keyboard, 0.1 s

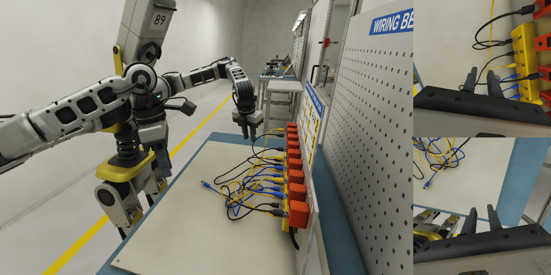R -92 268 464, 19 98 2, 13 -1 -99, 24. L 176 352 859, 20 96 21, 73 0 -68, 24. Base. Camera 530, 0 38 92, 100 0 0

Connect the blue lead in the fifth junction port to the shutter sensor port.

L> a18 f6 s9 k1 q9 j1
